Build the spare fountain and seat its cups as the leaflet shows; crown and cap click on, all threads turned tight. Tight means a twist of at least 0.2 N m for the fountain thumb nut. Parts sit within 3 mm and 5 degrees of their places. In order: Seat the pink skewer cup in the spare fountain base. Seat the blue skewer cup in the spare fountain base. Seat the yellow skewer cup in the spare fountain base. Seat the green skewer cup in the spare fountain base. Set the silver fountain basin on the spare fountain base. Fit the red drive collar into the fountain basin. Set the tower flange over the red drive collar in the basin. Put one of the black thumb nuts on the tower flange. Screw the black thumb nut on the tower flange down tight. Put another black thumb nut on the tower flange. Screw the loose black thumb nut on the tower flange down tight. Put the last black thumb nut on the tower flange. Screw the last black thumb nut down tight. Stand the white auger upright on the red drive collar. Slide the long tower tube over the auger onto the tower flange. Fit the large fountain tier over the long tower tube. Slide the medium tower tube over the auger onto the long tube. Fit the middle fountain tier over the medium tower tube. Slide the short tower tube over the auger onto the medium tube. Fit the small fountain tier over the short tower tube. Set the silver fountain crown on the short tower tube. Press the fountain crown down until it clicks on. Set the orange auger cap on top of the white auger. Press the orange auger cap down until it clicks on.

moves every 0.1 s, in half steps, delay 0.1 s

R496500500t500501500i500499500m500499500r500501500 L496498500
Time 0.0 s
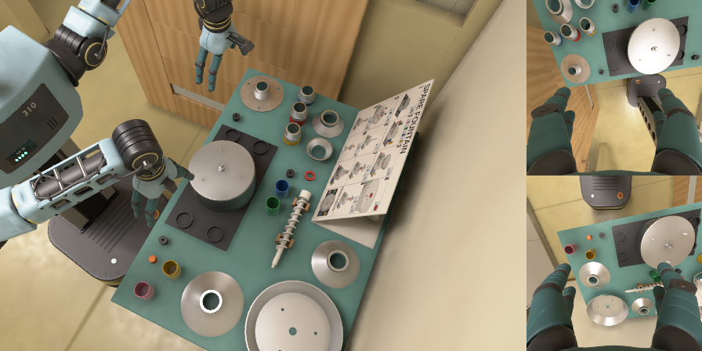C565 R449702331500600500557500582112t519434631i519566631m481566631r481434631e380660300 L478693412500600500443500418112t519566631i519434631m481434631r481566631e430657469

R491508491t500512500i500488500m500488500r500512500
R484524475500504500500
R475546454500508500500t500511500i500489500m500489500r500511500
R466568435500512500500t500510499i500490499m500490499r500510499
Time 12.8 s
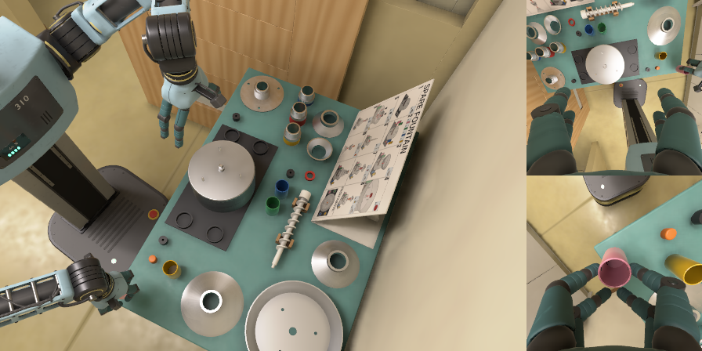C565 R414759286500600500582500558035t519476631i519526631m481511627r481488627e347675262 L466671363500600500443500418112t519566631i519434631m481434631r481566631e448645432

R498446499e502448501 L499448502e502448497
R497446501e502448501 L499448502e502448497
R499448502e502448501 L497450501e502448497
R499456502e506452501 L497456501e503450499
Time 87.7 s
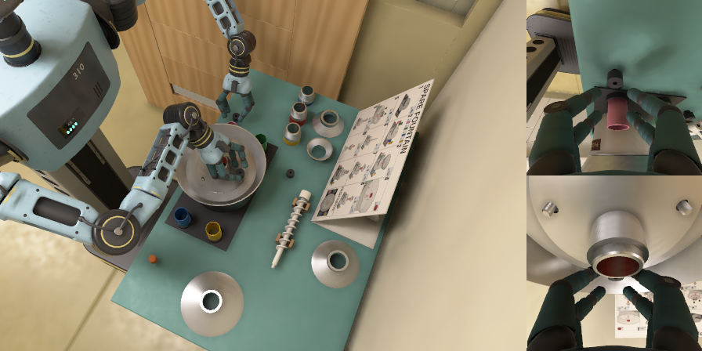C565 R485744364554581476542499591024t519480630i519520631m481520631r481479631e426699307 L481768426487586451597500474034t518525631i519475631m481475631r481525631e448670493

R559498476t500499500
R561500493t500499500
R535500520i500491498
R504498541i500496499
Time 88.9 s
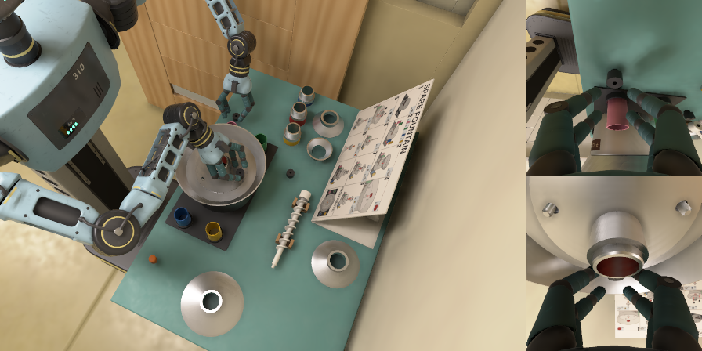C565 R485744365554581476542499591025t519480630i519521631m481520631r481479631e426699307 L481768426487586451597500474034t518525631i519475631m481475631r481525631e448670493

R559498476
R561500493i500492499
R535500520i500491498
R504498541i500496499
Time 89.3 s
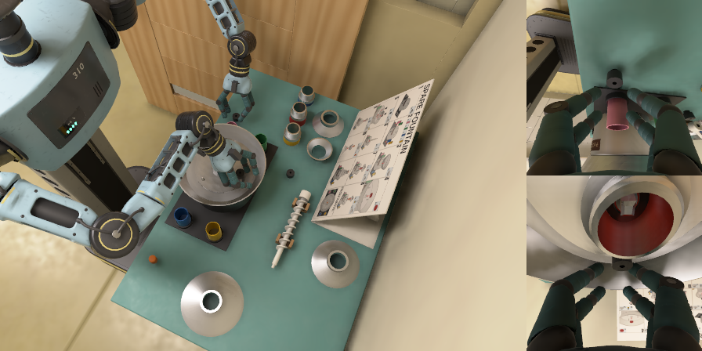C565 R494745360553581476542500591029t519479632i519524632m481520631r481479631e427697306 L481768426487587452597500474034t518525631i519475631m481475631r481525631e448670493

R469498547i500499500
R447498541
R435498521t500501499
R436498503t501507498i500501500
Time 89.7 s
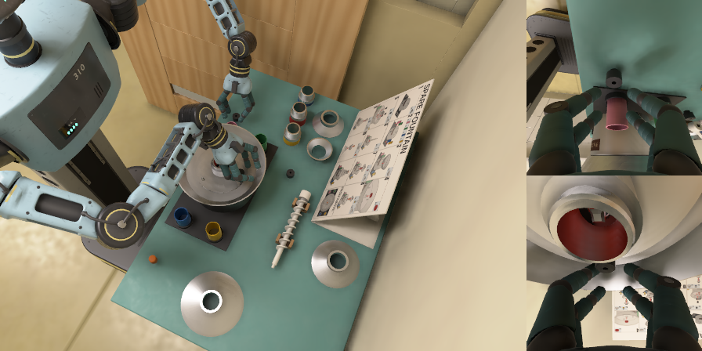C565 R492745366554581475542500591032t518473633i519520631m481520631r481479631e428697311 L481768425487587452597500474034t518525631i519475631m481475631r481525631e448670493

R460498477t500508497
R490500457t500503499
R526500450t499500500
R550500457t500499501
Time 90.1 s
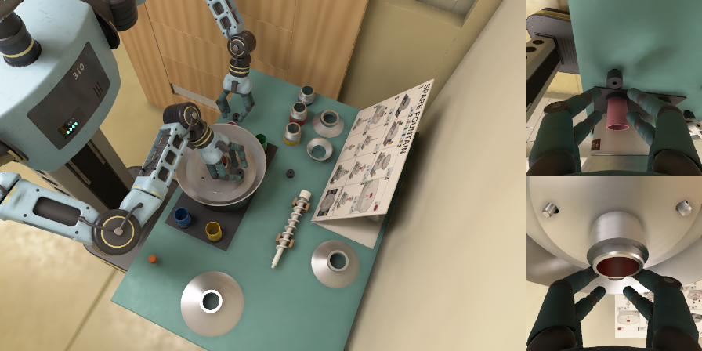C565 R485744365554581476542499591025t519480630i519521631m481520631r481479631e426699307 L481768426487586451597500474034t518525631i519475631m481475631r481525631e448670493

R558498478i500499500
R560500495i500492499
R535500520i500490499
R505498540i500496500
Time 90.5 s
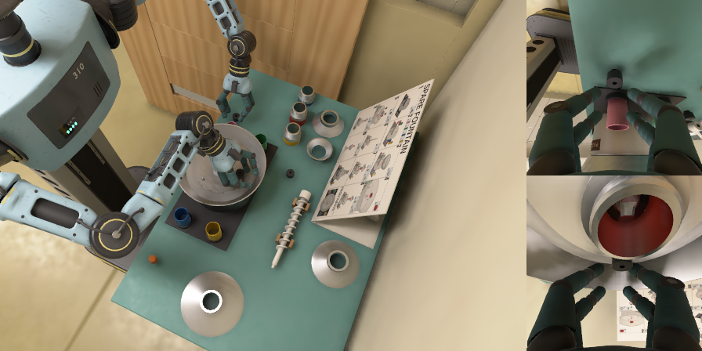C565 R493745360553581476542500591029t519479631i519524631m481520631r481479631e426697307 L481768426487587452597500474034t518525631i519475631m481475631r481525631e448670493

R471496548i500499500e508500530
R447496541i500501500
R435498521
R436498503t501507498
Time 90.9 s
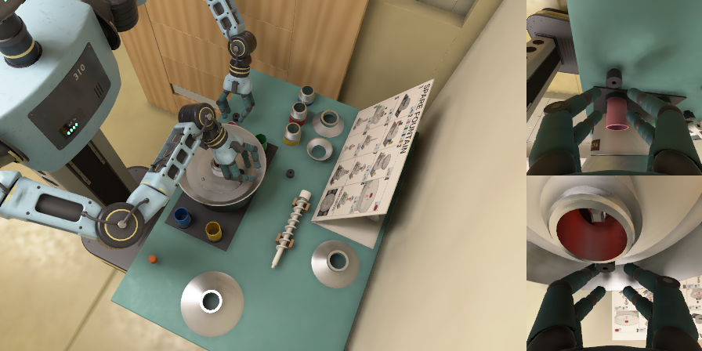C565 R492745366554581475542500591032t518473633i519520631m481520631r481479631e428697311 L481768425487587452597500474034t518525631i519475631m481475631r481525631e448670493

R460498477t501508498
R490500457t500502499
R526500450
R550500457
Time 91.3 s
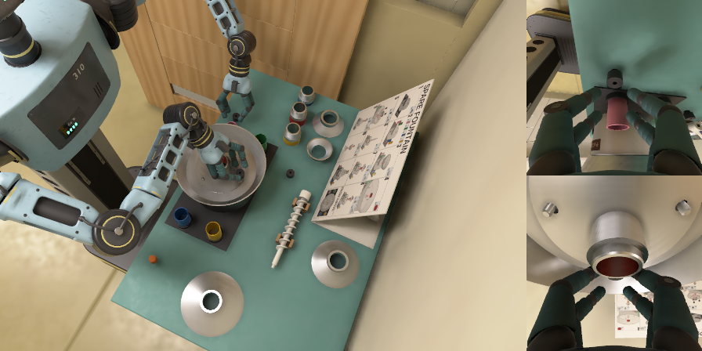C565 R485744365554581476542499591025t519480631i519521631m481520631r481479631e426699307 L481768426487586451597500474034t518525631i519475631m481475631r481525631e448670494

R559498476
R561500493i500492499
R535500520i500490498
R504498541i500496499
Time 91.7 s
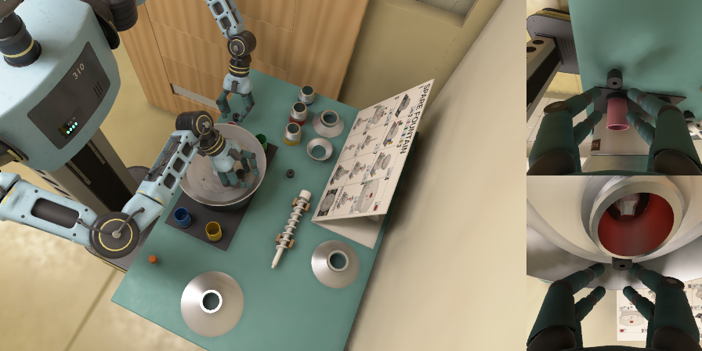C565 R494745360553581476542500591029t519480631i519524632m481520631r481479631e427697306 L481768426487587452597500474034t518525631i519475631m481475631r481525631e448670493

R469496547i500499500
R447498541
R435498521t500501500
R436498503t501507499i500501500e492506482
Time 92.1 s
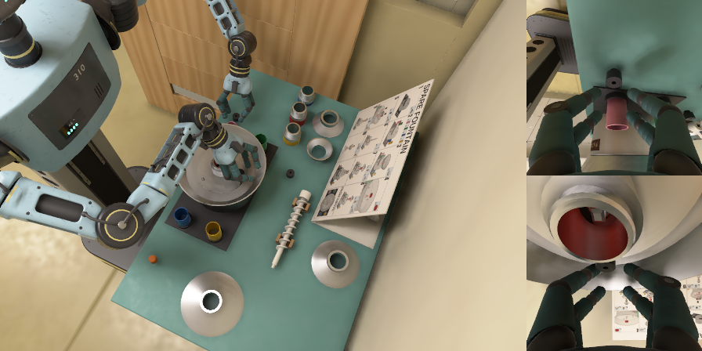C565 R492745366553581475542500591032t518473632i519520631m481520631r481479631e428698311 L481768425487587452597500474034t518525631i519475631m481475631r481525631e448670493

R462498478t501508499
R490500457t500502499
R526500450t500499500
R548500456t500499500
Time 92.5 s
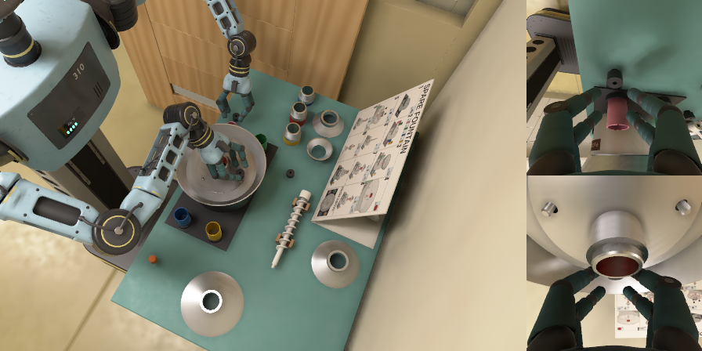C565 R485744365554581476542499591025t519480631i519521631m481520631r481479631e426698307 L481768426487586451597500474034t518525631i519475631m481475631r481525631e448670493

R558498478i500499500
R559500494i500492499
R535500520i500490499
R505498540i500496499
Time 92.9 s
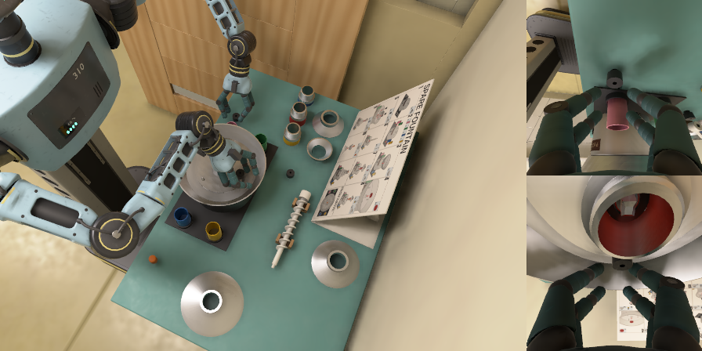C565 R493745360553581476542500591029t519479631i519524631m481520631r481479631e427697306 L481768426487587452597500474034t518525631i519475631m481475631r481525631e448670493

R471496548i500499500
R447498541
R435498521t500501500
R436498503t500507498
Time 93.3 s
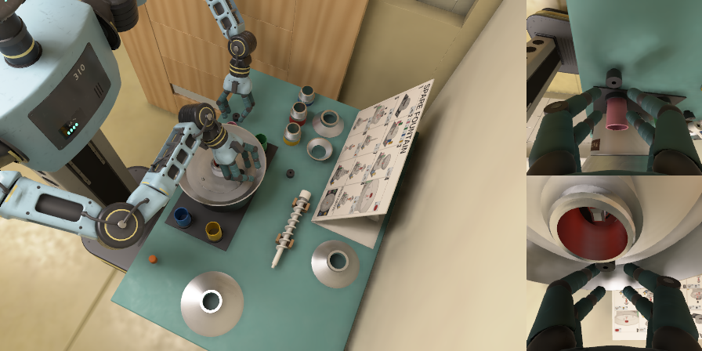C565 R492745366553581475542500591032t518473632i519520631m481520631r481479631e428697311 L481768425487587452597500474034t518525631i519475631m481475631r481525631e448670493

R462498478t500508498
R490500457t500502499
R523500451t500500501
R547500457t500499501e504482484
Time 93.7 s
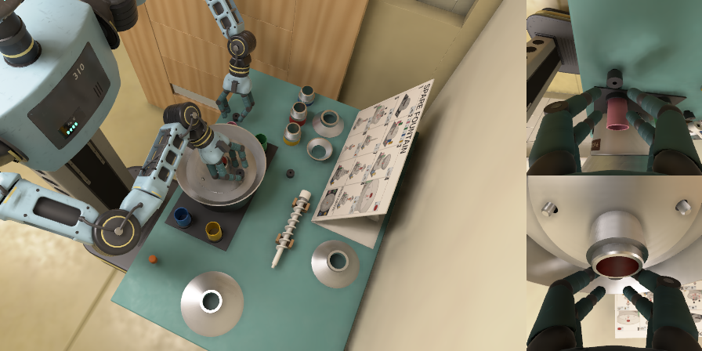C565 R485744365554581476542499591024t518480630i519521631m481520631r481479631e426699307 L481768426487586451597500474034t518525631i519475631m481475631r481525631e448670493

R548498484
R541500500i500493499
R522500510i500490499
R506498510i500495499
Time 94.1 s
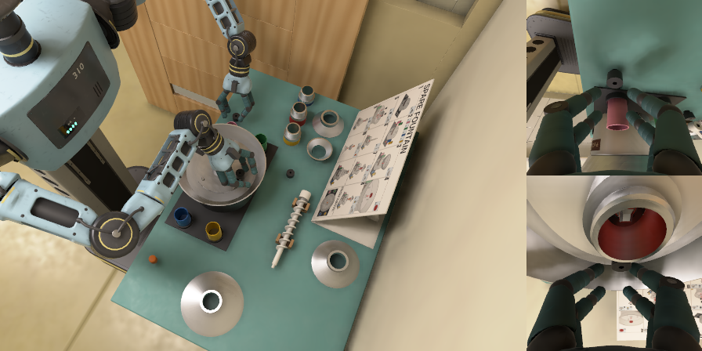C565 R492745361553581476542500591029t518479631i519524632m481520631r481479631e427697306 L481768426487587452597500474034t518525631i519475631m481475631r481525631e448670493

Ri500499500
hold
hold
hold
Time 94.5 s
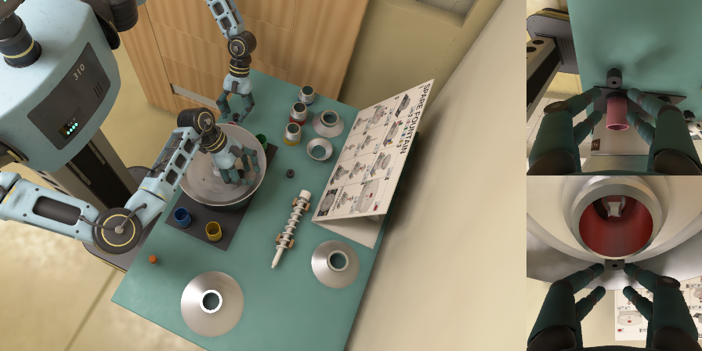C565 R493744362554581476542500591025t518479631i519520631m481520631r481479631e427696308 L481768425487587452597500474034t518525631i519475631m481475631r481525631e448670493

R505500512
R505498524
R485498535
R458498534
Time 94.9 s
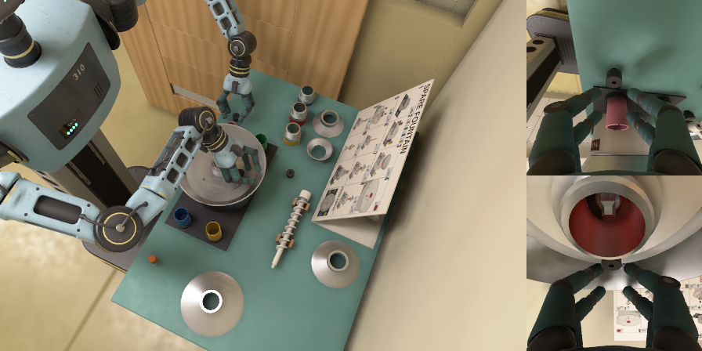C565 R494745364553581476542500591025t518479631i519520631m481520631r481479631e428696310 L481768425487587452597500474034t518525631i519475631m481475631r481525631e448670493

R439498519
R436498503t501507498
R459496479t501509498
R489500459t501503499
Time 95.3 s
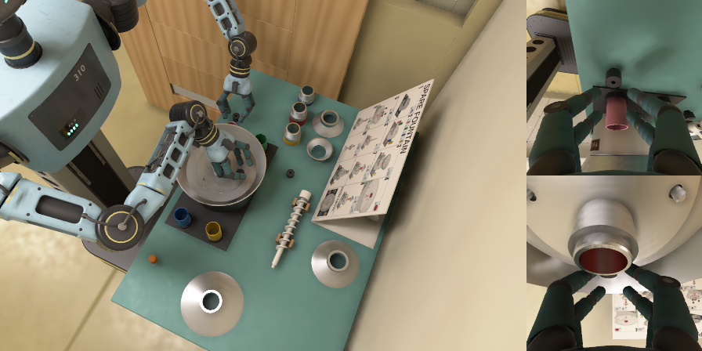C565 R487744367554581476542499591027t518477632i519521631m481520631r481479631e427698310 L481768425487587452597500474034t518525631i519475631m481475631r481525631e448670493

R524500449t501500500
R547500457t500498500
R548498484
R541500500499500502500t499498500i500495499m500502500r500498500
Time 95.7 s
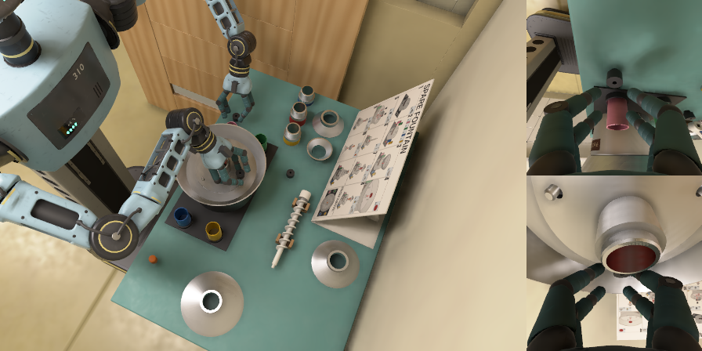C565 R487744362554581477541499591031t519480631i519527632m481520631r481479631e426698305 L481768426487587452597500474034t518525631i519475631m481475631r481525631e448670493

R521500512501488507500i500492498
R504500514502476513500t500499500i500497499
R496498511502466517500
R493500508502460522500i500501500
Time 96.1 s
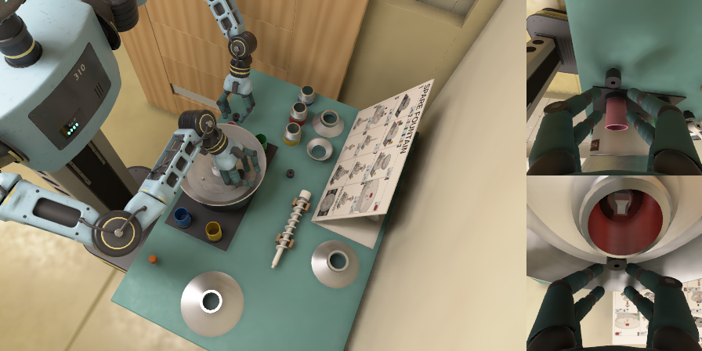C565 R493745362552583479537501593028t518478631i519522631m481522631r481478631e427697307 L482768425487587452597500474034t518525631i519475631m481475631r481525631e448670493

R496500507502458524500
R497502505504458525500
R497502505504458525500
R495502504504458525500
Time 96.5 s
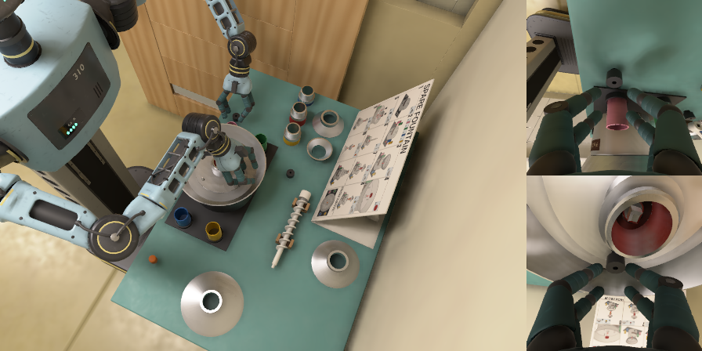C565 R492745364544589491515503599029t519478631i519522631m481522631r481477631e427695304 L481768425487587452597500474034t518525631i519475631m481475631r481525631e448670493

R494502506502456524500
R497500505502458524500
R497500505502464522500
R498500503502472517500
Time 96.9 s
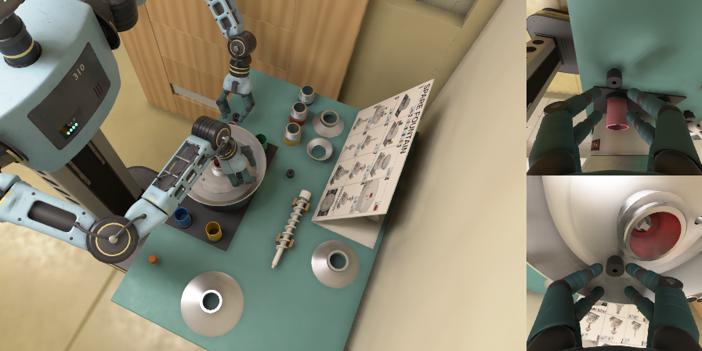C565 R492746365531595501490502599029t519478631i519523631m481522631r481477631e428693304 L481768425487587452597500474034t518525631i519475631m481475631r481525631e448670493

R496500503
hold
R496498500502498501500
hold
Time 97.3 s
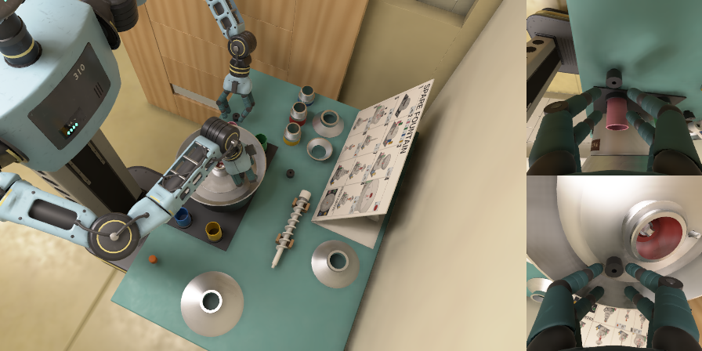C565 R492746366524597506478500598029t519478631i519523631m481522631r481477631e428692305 L481768425487587452597500474034t518525631i519475631m481475631r481525631e448670493

hold
hold
Rt500504500i500496500m500496500r500504500
hold
Rt500504500i500496500m500496500r500504500
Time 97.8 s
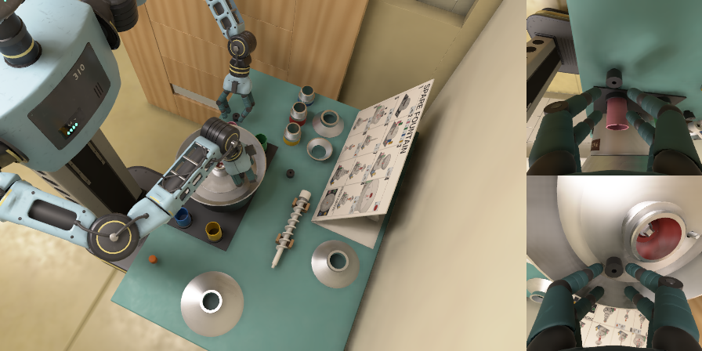C565 R492746366523597506478499597028t519478631i519522631m481522631r481478631e428692304 L481768425487587452597500474034t518525631i519475631m481475631r481525631e448670493

Rt500504500i500496500m500496500r500504500
Rt500499500i500496500m500496500r500504500
R498500499i500501500m500496500r500504500
Rt500508497i500488496m500490496r500510496
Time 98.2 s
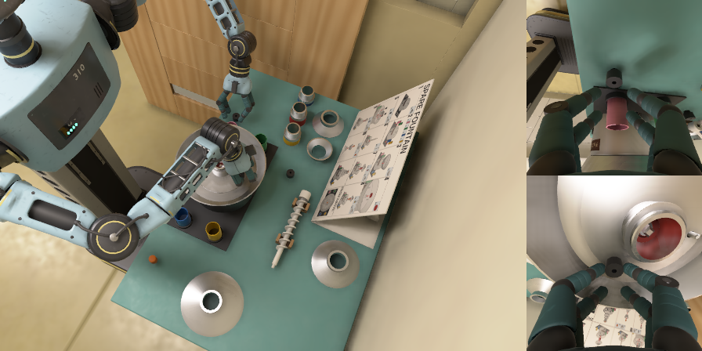C565 R492746366523597506478499597022t519481631i519519631m481516631r481483631e428692304 L481768425487587452597500474034t518525631i519475631m481475631r481525631e448670493

Rt500525489i500466481m500469482r500531482
Rt500536478i500452462m500457463r500544463
Rt500537475i500450455m500462463r500539463
R498498499500508500500t500535477i500451458m500465468r500536468
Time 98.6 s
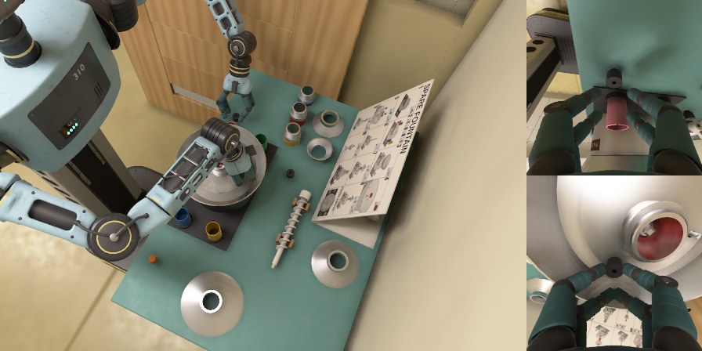C565 R492746366523597506478499597017t519484630i519517631m481504626r481495626e428692304 L481768425487587452597500474034t518525631i519475631m481475631r481525631e448670493

R497496496500520500500t500534478i500452459m500466469r500535469e505496507
R497496496500534500500t500534479i500452460m500466470r500534470
R498496495498542499500t500533479
R497498494498546499500m500466471r500534471
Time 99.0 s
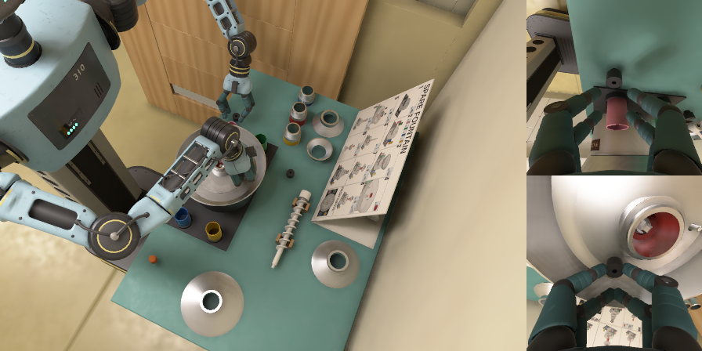C565 R492746365524597503489499599017t519484630i519517631m481504626r481495626e428692305 L481768425487587452597500474034t518525631i519475631m481475631r481525631e448670493

R497498494500546500500t500533480i500452461
R497498494500546500500m500467471r500533471
R497498494500546500500
R497496494500546500500i500453463m500467472r500533472
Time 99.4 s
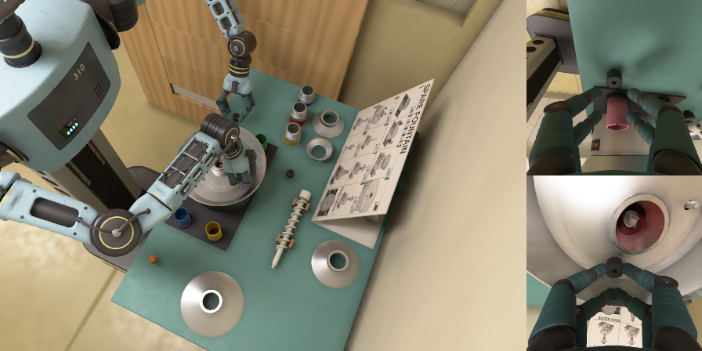C565 R492746364524597497515499599017t518484630i519517631m481504626r481495626e429693307 L481768425487587452597500474034t518525631i519475631m481475631r481525631e448670493

R497498494500546500500
R495498493500546500500 L498508499
R495498493500546500500t500532481 L497522498
R495496493500546500500 L497532498
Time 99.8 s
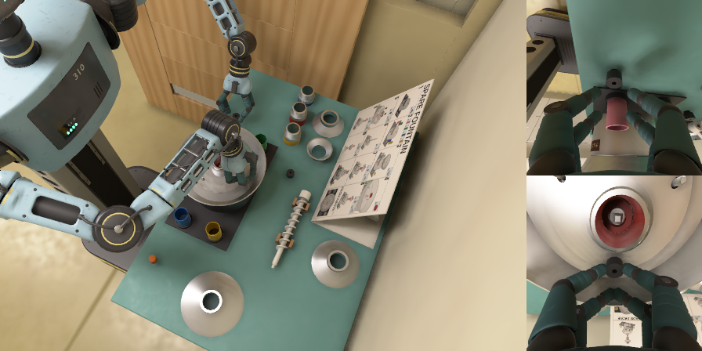C565 R491746363522597491540499592017t518484630i519517631m481504626r481495626e429694309 L481769425487587452597500474034t518525631i519475631m481475631r481525631e448670493

R494496494500546500500e507496520 L497532501
R496496495498538499500m500468473r500532473 L497524501
R496496495498524499500
hold
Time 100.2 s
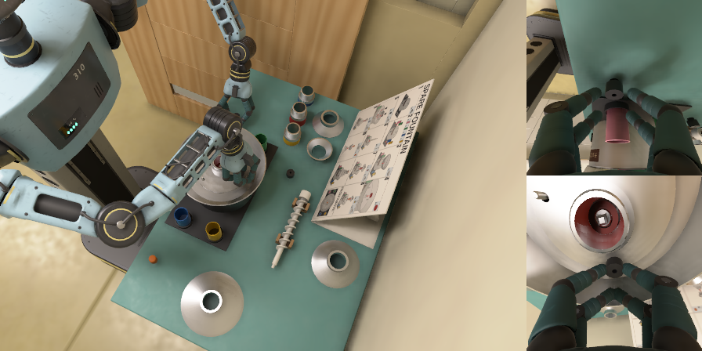C565 R491746362520597486560499580017t518484630i519517631m481504626r481495626e429694312 L481774425487586451597500474034t518525631i519475631m481475631r481525631e451671491

hold
hold
hold
R497498496499516502500
R496498495499530502500
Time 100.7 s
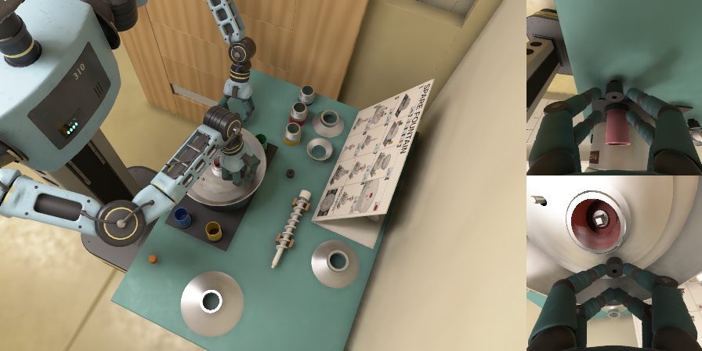C565 R491746362520597485563499578017t518484630i519517631m481504626r481495626e429694312 L481774426487587452597500474034t518525631i519475631m481475631r481525631e452671491

R494498494500540500500
R494496494500542500500
R494498494500544500500
R493498496500542500500
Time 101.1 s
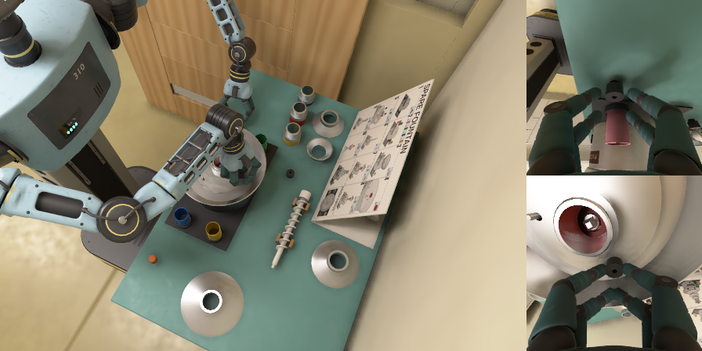C565 R490746362516597482577499564017t518484630i519517631m481504626r481495626e430694314 L481774426487587452597500474034t518525631i519475631m481475631r481525631e452671491

R493498496500532500500
hold
hold
hold
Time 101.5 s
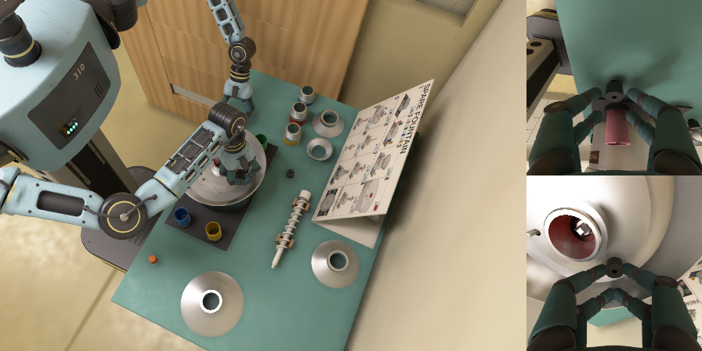C565 R490747361513597480586499551017t517484630i519517631m481504626r481495626e430695316 L481774426487587452597500474034t518525631i519475631m481475631r481525631e452671491

hold
R497496496500512500500i499454463
R495496497500522500500
R493496496500530500500t502531482i499454463
R493498496500532500500
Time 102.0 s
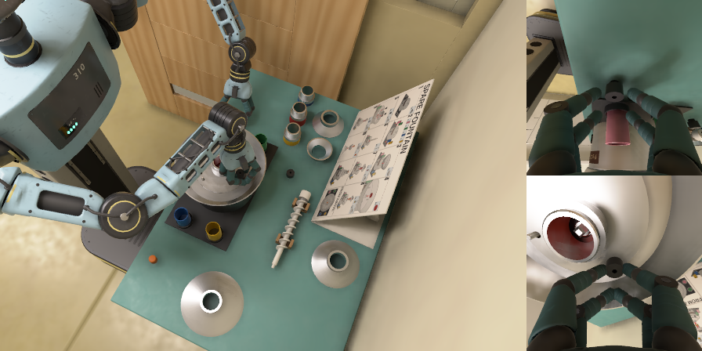C565 R489746361512597479589499547017t517484630i519517631m481504626r481495626e430695317 L481774426487587452597500474034t518525631i519475631m481475631r481525631e452671491

R495498497500524500500i499454463
Rt501532482i499454463
Ri499454463
Ri499454463
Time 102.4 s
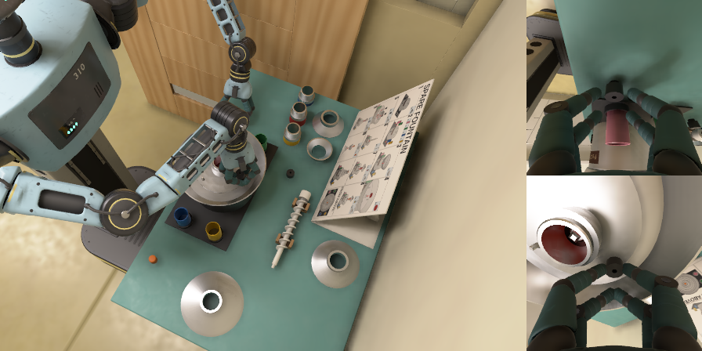C565 R489746361509597477594499535017t518484630i519517630m481504626r481495626e430696319 L481774426487587452597500474034t518525631i519475631m481475631r481525631e452671491

Ri499454463
Ri499454464m500468474r500532474
R497498498500504500500t500517493i499473486m500482489r500518489 Lt500494500i500505500m500506500r500490500
Rt501500500i500500499m500500499r500500499
Rt500498500i500502500m500502500r500498500 Lt500494500i500505500r500495500
Rt500496500i500504500m500504500r500496500 Lt500494500i500505500m500506500r500496500
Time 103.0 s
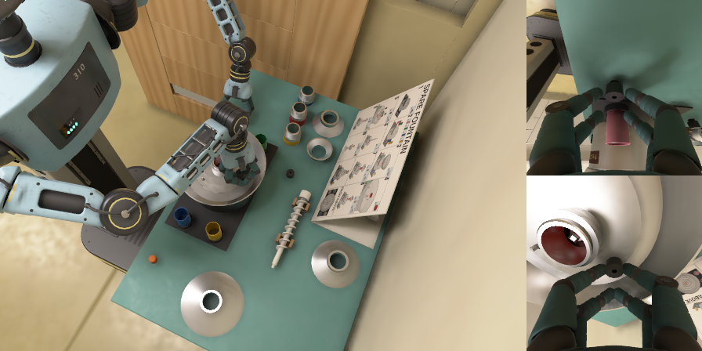C565 R489746361509597477594499534019t518483630i519518631m481505626r481494626e430695319 L481774426487587452597500474027t518521631i519478631m481478631r481519631e452671491

R497498498 Li500505500m500505500
Lt500497499i500504499m500504499r500496499
Rt500501500 Lt500493497i500511496m500509496r500490496
Rt501500500m500508502r500492502 Lt500489495i500518493m500515493r500483493
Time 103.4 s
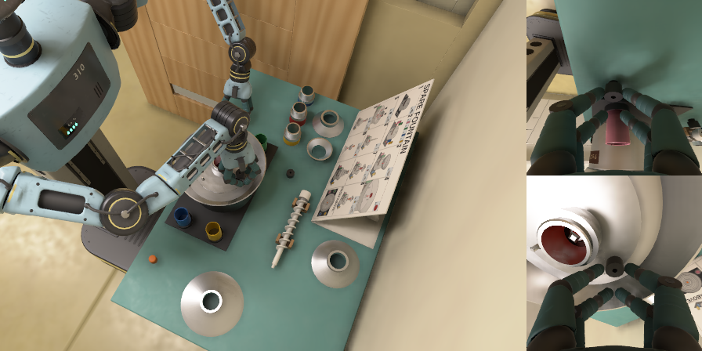C565 R489746361509597477595499533026t518479630i519522631m481509626r481491626e430695319 L481774425487587452597500474021t518518632i519480632m481484631r481516631e452671491

Rt501499500m500510503r500490503 Lt500488495i500520492m500515493r500484493
Rt500498501m500511504r500489504 Lt500487495i500521492m500512495r500488495
Rm500508503
Rm500505502r500495502
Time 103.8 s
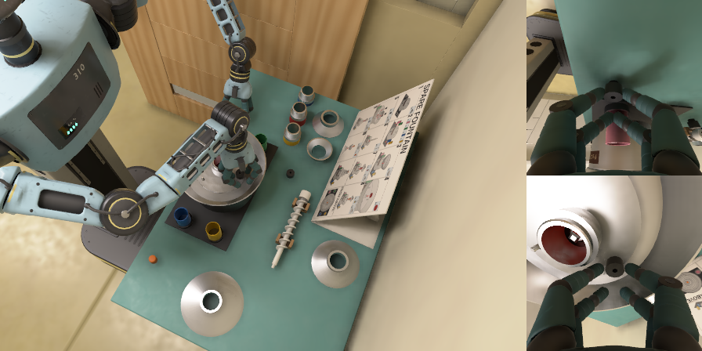C565 R489746361509597477595499532027t519479630i519522631m481517629r481483629e430695319 L481774426487587452597500474019t518516631i519481631m481493627r481505627e452671491

Ri500501500m500503501
hold
R498494499 L497494498
R497474496 L497474498
R499450490 L497448496
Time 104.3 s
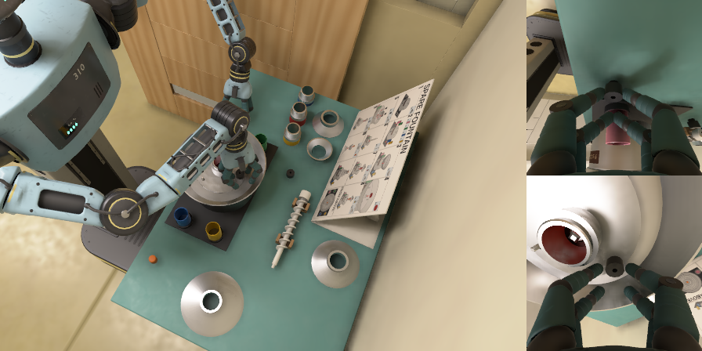C565 R489746361509597477595499532029t518478631i519522631m481522631r481478631e430695319 L481774425487587452597500474019t518516631i519481631m481493627r481505627e452671491

R506434460 L498412495500502500500
R517432425 L499384493500504500500
R525454390 L501366487500506500500
R523478369e490482421 L501362478502508501500
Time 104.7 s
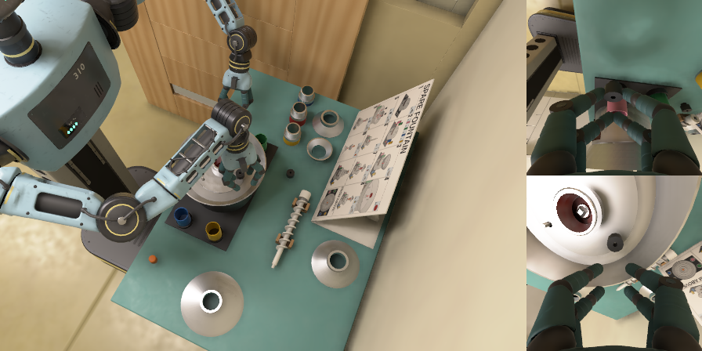C565 R491736354509597477595499533029t518478631i519523631m481522631r481478631e431693315 L481760425487587452596500473019t518516631i519481631m481493627r481505627e445669495

R506500359 L503364463500508500500
R482508357 L506372448500508500500
R453514363 L510390425500508500500
R433514370 L512412401499508502500
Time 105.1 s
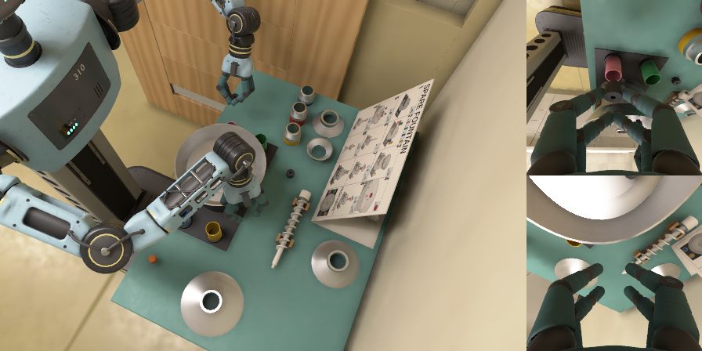C565 R492736331509597478595499533029t518478631i519523631m481522631r481478631e427691300 L482738419485587453595500470019t518516631i519481631m481493627r481505627e439667497

R418514381 L511444378499508502500
R412514391499500502500 L507470366499508502500
R420512414 L493488361498508499500
R439508438 L476494363498506499500
